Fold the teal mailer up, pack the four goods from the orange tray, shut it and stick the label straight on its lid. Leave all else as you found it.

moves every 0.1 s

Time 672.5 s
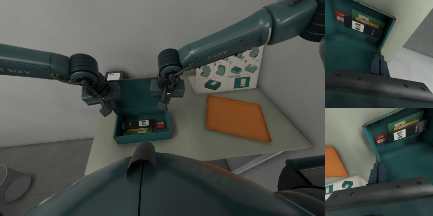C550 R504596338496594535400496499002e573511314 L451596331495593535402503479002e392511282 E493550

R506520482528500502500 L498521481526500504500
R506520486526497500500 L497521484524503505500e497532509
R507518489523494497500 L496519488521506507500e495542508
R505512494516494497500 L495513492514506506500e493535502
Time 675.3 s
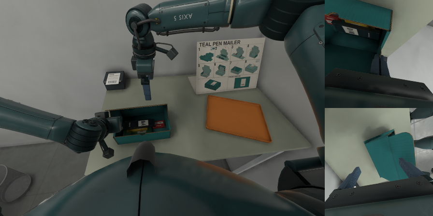C550 R485578341501600500503500400110e554512316 L450606323492571570401499489002e390528285 E493550

R481504495500492501500
R491502498500497501500
R498501499501499500500
R500500500
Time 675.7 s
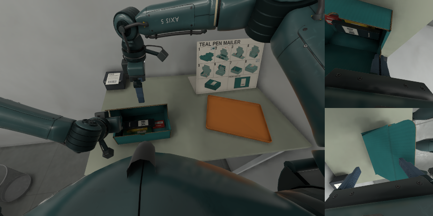C550 R480579340500600500511500401110e550512316 L450605323491571570401499489002e390528285 E493550

R500500500500500500500
hold
R500501499
R500507496500499500500
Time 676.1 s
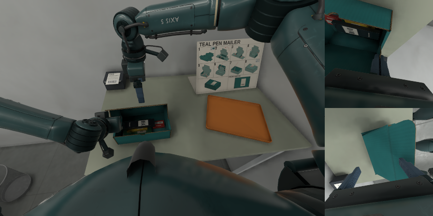C550 R480579339500600500511500401110e550512316 L450605323492571570401499489002e390528285 E493550

R500512494500497500500 L500500500500500499530
R500510495 L500501495497501500500e495503496
R500505497 L499502489492502500500e487507489
R500503498 L498503479484501499500e483506484
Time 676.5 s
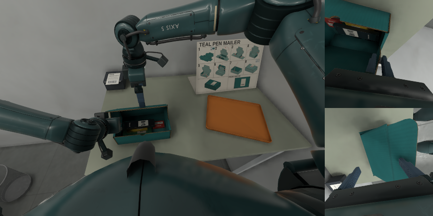C550 R480583337500600500514500401110e550514316 L450606321492575566401499490021e387529283 E493550

R500503499 L492504472479500498500e482500479
R500502499 L465504476480500498500e465493453
R500502498 L439502486483501498512e455493427
R500504495 L444497503482510500500e471489443
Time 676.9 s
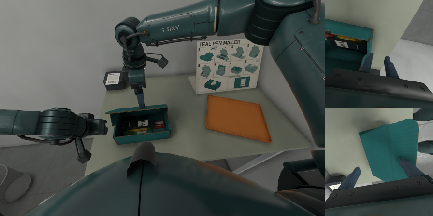C550 R480584337500600500514500401110e550514316 L435607311494590542400498491037e374528263 E493550

R501507493 L465490521480520502500
R503513489 L485487535482528502500
R504522483 L498491541487534498500e511495522
R504532476 L504496543490539495500e511513527
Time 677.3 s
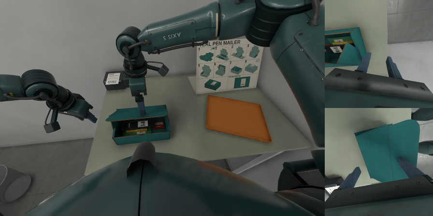C550 R481589332500600500513500401110e551515316 L426603324505598519404499528044e374523263 E493550

R504543473 L507499543491542494500e517517535
R504550474 L514502544494541493500
R504553476 L526506547502536491500
R503548481501499500500 L535510546509530489500
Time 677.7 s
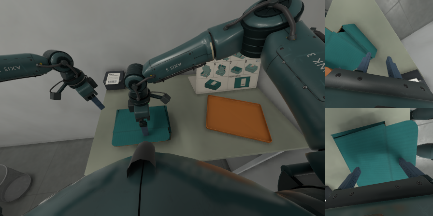C550 R482610321500600500513500401110e550523318 L433604343522598503436512576044e384530279 E493550

R502534488504499501500 L539512545511528489500
R501520495509500501500 L542514541511526490500
R500512500513500502500e487491497 L548516535510522491500
R500513501516500502500 L550518527508517493500
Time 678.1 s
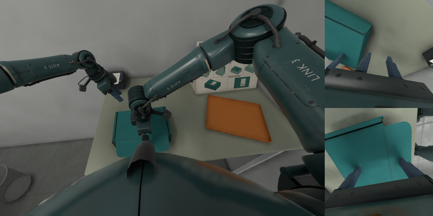C550 R482619318498599511514512402110e546524318 L452610361539592505471507595044e398541292 E493550

R500514503519500502500 L553519520507513495500
R500512506519500502500 L548522513506509497500
R500511511517500502500 L532530506504505499500
R500507511513501501500 L517533503502502499500
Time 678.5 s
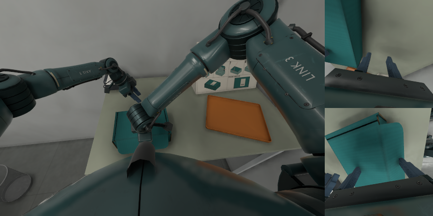C550 R482621318495594533513534407110e540522317 L471619367544589506485501599044e412550300 E493550

R500499502505501500500 L508526502
R502488490497500499500 L504513501
R503483484492500498500 L502504499
R503484482490500498500 L501502500
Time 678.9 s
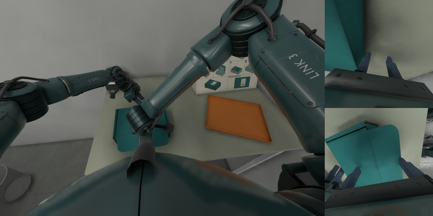C550 R483618315496595531513531406110e541519316 L474626366545589506486500599044e415554300 E493550

R502487483492500499500
R502491486495500499500 L500500500500501500500
R501495493
hold
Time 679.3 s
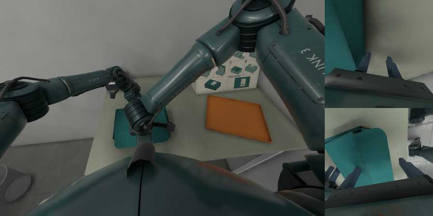C550 R484614309497597522514523404110e543517316 L474627366545589506487500599044e416554300 E493550

R500500500
hold
hold
R498501506499499500500 L498500493500498500500
R497500512498498500500 L497501488
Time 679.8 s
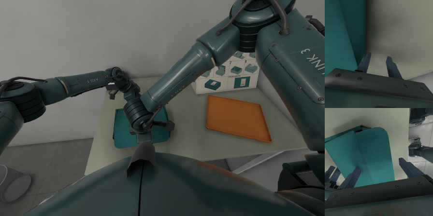C550 R484614310497598522515522404110e543517316 L474627364545589507485500599044e414554299 E493550

R497499515499499500500 L498500490500499500500
R497498515502500501500e500497499 L500500495
R497497517506500501500 L501500497
R497496519509500501496 L500500498
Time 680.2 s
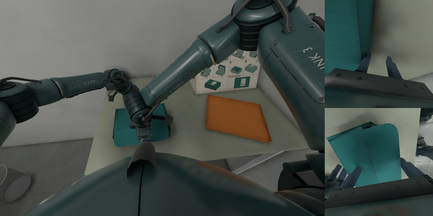C550 R482613317496597526515526405110e544517316 L473627363545589508484499599043e411553298 E493550

R496497523509500502500
R496499524507500502487
R497500525505500501500
R498504524503501500490
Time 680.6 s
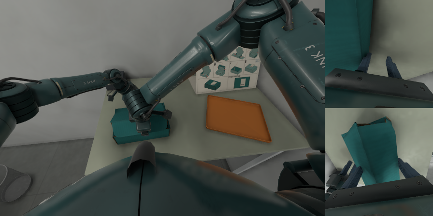C550 R481611326494593537515537408096e543515316 L473627363545589508484499599043e411553298 E493550

R498509520501501500490
R498509516500500500490 L502501497499500500500
R499509510500500499490
R500508505500501500497
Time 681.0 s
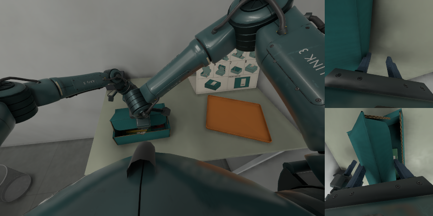C550 R480613331493591541515541410081e542517316 L473626363545589508484500599043e411553298 E493550

hold
R501504500499500500500
R501502501499500500497
hold
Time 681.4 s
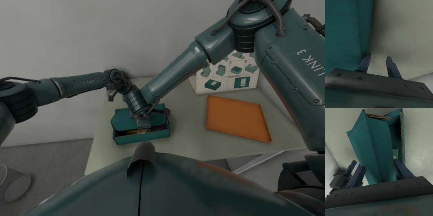C550 R480613331493591541514542410081e542517316 L473626362545589507484500599043e411553298 E493550

hold
R500500500500500500500 L500500500
hold
hold
hold
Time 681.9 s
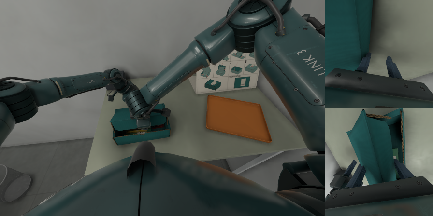C550 R480613331493591541515542410081e542517316 L473626362545589507484500599044e411553298 E493550

hold
R500505500493500499493 L500501501
R501510499487500497497 L500501501500499500500
R501511495484500497500
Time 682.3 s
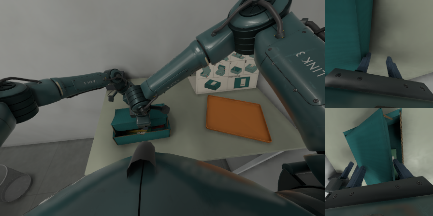C550 R480615331495595531515532406079e543519317 L473627363545589508484500599044e411553298 E493550

R501508492484500497507
R501504491485500498500
R502504491486500498508 L498498503501500500482
R502506489487500498500 L489485514504499503500
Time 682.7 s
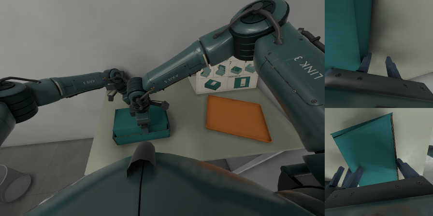C550 R480616328497599513516514402095e546523318 L472626364544589509484499599036e411553298 E493550

R502508490489500498508 L477470525509499508500
R502511490490500498500 L467463528513499512500
R501514492491500498500 L461465526516498514508
R501512494 L456470526518497515500
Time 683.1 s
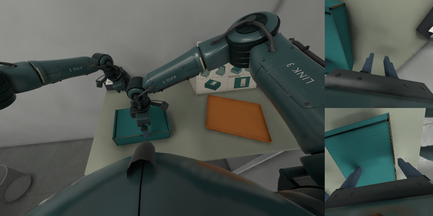C550 R481619325500600502516502401104e546528319 L457611375527592529483475595033e406542297 E493550

R501507496 L454478525519497515500
R501499496 L449491526521496516500
R503488497497499499460 L447502526522495517500
R513473505497499501460 L453506522520495515500
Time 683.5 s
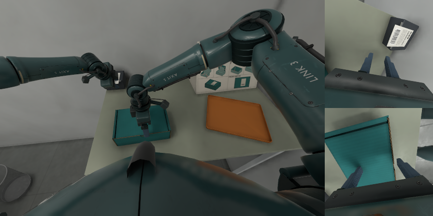C550 R482615324500600501517501401094e548527319 L436608386504582557487444582034e400535294 E493550

R528465512498500504462 L460505519518496513500
R544470516498500506500e558480495 L471504513513497509500
R553480516498500507500 L483503508508498506500e499503499
R557485516498500507500 L492501504504499503500
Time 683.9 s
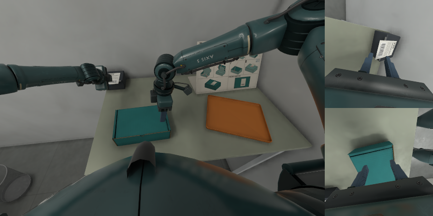C550 R502603331490600498516500401060e570519317 L425609391492571570492430571034e398537292 E493550

R556485515498500507500
R551486514498500507500 L499500500
R544488512499500506500
R531492509499500504500
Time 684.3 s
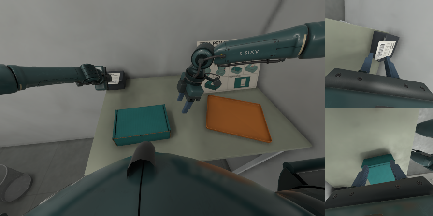C550 R522598337480598497517500401060e595521308 L425609391492571570492429570034e398537292 E493550

R518496505
R508498503
R503499501500500500500
hold
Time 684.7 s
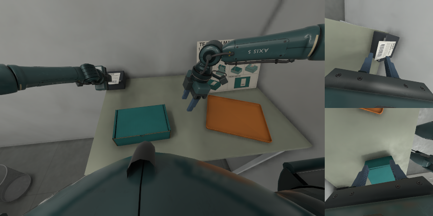C550 R526597338480598496517500401060e600521305 L425609391492571570492429570034e398537292 E493550

hold
hold
hold
L499509511
L498518521500501500500
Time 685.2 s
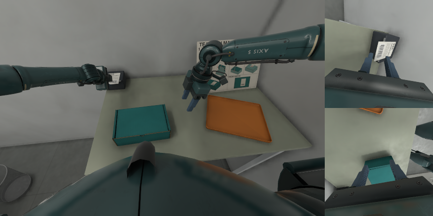C550 R526597338480598496517500401060e600521305 L425612394492571570492430571034e400538294 E493550

L498523525
L497520522501500500490
L498509515
L499498507500500500480
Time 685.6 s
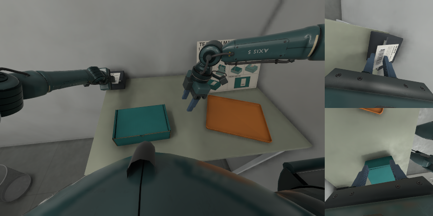C550 R526597338480598496517500401060e600521305 L424618402493571570492429570021e409546298 E493550

R500500500 L500492504
L499490506501500500484
hold
L500498501
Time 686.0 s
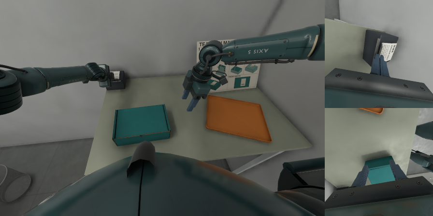C550 R526597338480598496517500401060e599521305 L424614404493570571492429569000e409544298 E493550

hold
L500503498
L500497497
L500490498
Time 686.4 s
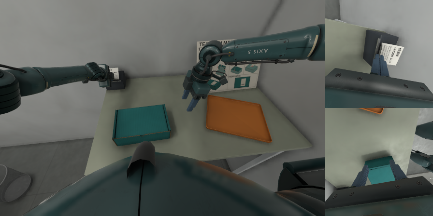C550 R526597338480598496517500401060e600521305 L424613403493570571492429570000e408544298 E493550

L500479503
L500473508
L498471515
L499471517
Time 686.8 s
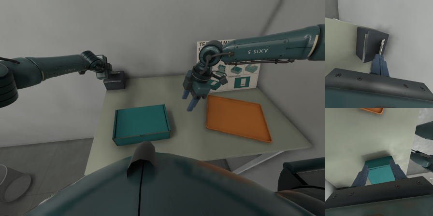C550 R526597338480598496517500401060e600521305 L423602408493571571492429570000e409540299 E493550

L505468502
L514468480e483465491
L521478463e477464486
L527491453500499500500e477475484
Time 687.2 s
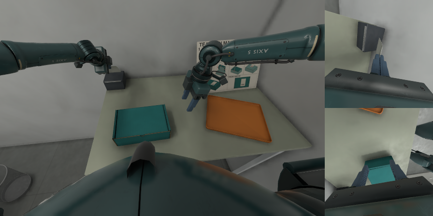C550 R526597338480598496517500401060e599521305 L430591398493570571492429570000e404528296 E493550

L530500450e481482485
L531499451500499500500e487487489
L531499450499499500500e490491491
L531500449499499500500e493493493
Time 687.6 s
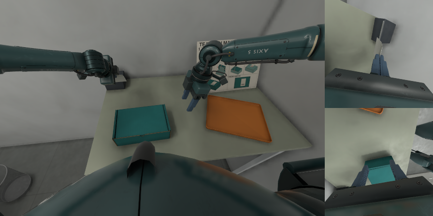C550 R526597338480598496517500401060e600522305 L443590376491571570492429570000e398522290 E493550

L530500450e497494496
L531499451500499500500e500495499
L532500450e506495503
L533502451500499500500
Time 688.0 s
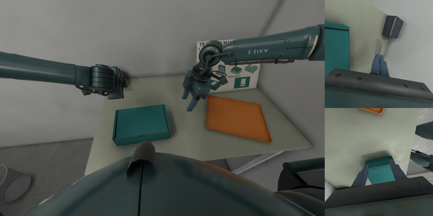C550 R526597338480598496517500401060e600521305 L456590355490570571491429570000e398520289 E493550

L535505454499499500500
L537507456499499500500
L534508461
L530508467500499500500
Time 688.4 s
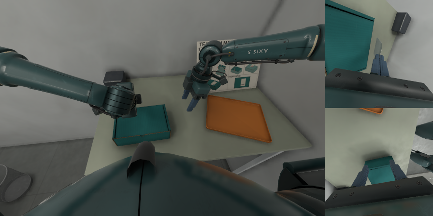C550 R526597338480598496517500401060e599521305 L471593337490571570490429570000e407521296 E493550

L521506477
L513504486e516501507
L506502494
hold
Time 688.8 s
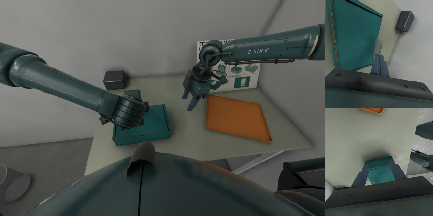C550 R526597338480598496517500401060e599521305 L476594332489571570489429570000e414522299 E493550

hold
hold
L500508501
L500517501
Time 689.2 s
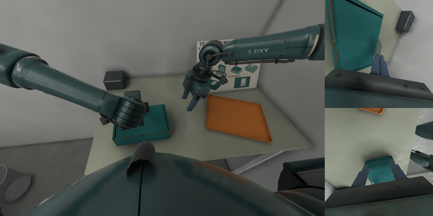C550 R526597338480598496517500401060e600521305 L476596332489571570489429570000e414523300 E493550

L501519494
L502517486
L502518483
L502520485
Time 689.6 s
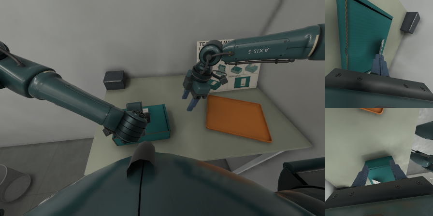C550 R526597338480598496517500401060e600521305 L477604327490571570489429570000e416529301 E493550

L502522489
L501524491
L501523494
L500519496500500500512e507511503
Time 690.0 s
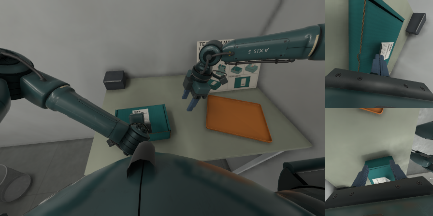C550 R526597338480598496517500401060e600521305 L477614323490570570489429570000e420537303 E493550

Re499496500 L500510498
L500501500
hold
L500498499
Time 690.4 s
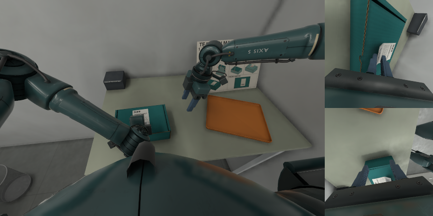C550 R526597338480598496517500401060e599521305 L477615323490571570489429570012e421538303 E493550

L501495495
L502490491500500500512
L502488488
L502488490497500500532
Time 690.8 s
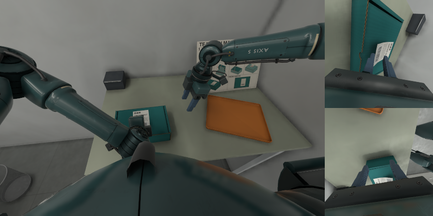C550 R526597338480598496517500401060e599521305 L478611319490571570489430570028e421536303 E493550

L499494503485499499500
L497501516472499496500
L496504522465500494500
L497504524464500493500
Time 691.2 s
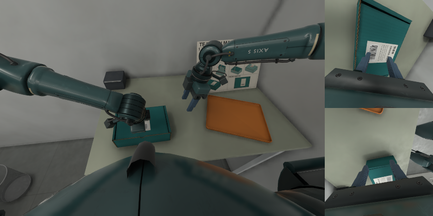C550 R526597338480598496517500401060e599521305 L477611326493593535486464592047e412531300 E493550

L497509529468500494500
L496516534472500495500
L496519527480501496500
L498518511491501497500
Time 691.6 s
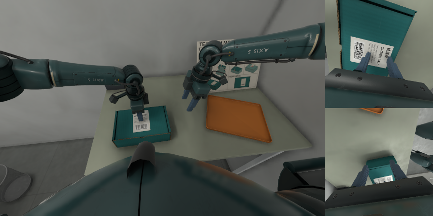C550 R526597338480598496517500401060e599521305 L475618337500600500485500599047e413537300 E493550

L499508501
L500494498
L500492493
L502496486
